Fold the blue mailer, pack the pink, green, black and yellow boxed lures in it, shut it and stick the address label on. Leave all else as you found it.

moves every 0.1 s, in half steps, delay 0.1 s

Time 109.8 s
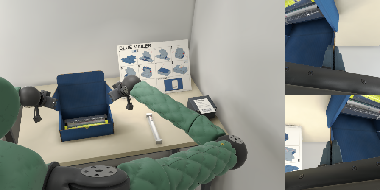C536 R464723545457569558422504438002e575690420 L399722530514569571403496523002e274667450

R483506481512544509500 L519506490514456497500e568546536
R483506483514542509500 L519506490515456495500e571550533
R484508486513540511500 L518508492517458495500e572548531
R484510486517538513500 L519510490521460495500
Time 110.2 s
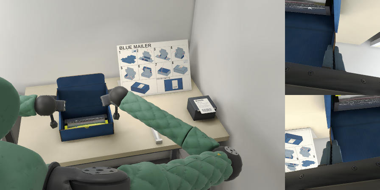C536 R461724541475561576406502467002e569704417 L403724528490560579401498489002e288676457

R487514483524532515500 L516514487527468497500
R492518480531520514500 L512520485533480502500
R499524480541508511500 L507524481540494506500e533534504
R502526482542498507500 L501528479541504511500e519522501
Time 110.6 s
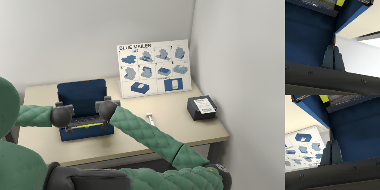C536 R460727538487542590401496487002e564720407 L406727525473542587405504469002e298684459

R504522484537492503500 L498524482534508512500e511514500
R504518489530490498500 L496520488526510512500e504508500
R501514492520492497500 L496514492518508509500
R500508496513496499500 L498508495511504506500
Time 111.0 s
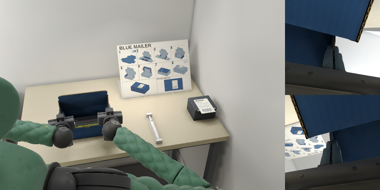C536 R461732535481517597402498481002e564729395 L406732522476518595403502475002e299686459

R499502497504498500500 L498504495505502504500
L499500497
hold
hold
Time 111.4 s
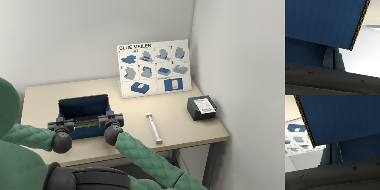C536 R461733535480513597402499480002e563731394 L406733522477514596403501476002e299686459

L497500497500500500514
L492500497
hold
L497498490
L507490458500502500500e506504500
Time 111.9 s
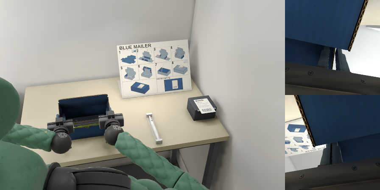C536 R461733535479514597402499479002e563730394 L405733522477514596403501477016e298686458

L516480427497504503500e506502502
L519464426486512514500e495478507
L518450440474522525500e481450510
L513442458470528529500e475430510
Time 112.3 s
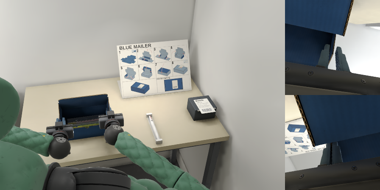C536 R461733535479514597402499479002e563731394 L409728509483519597402492484016e297681459

L511444470468530529500e471420509
L512442474467530531500e473414509
L512444474467530531500e476414508
L512442474467532533500e481414506
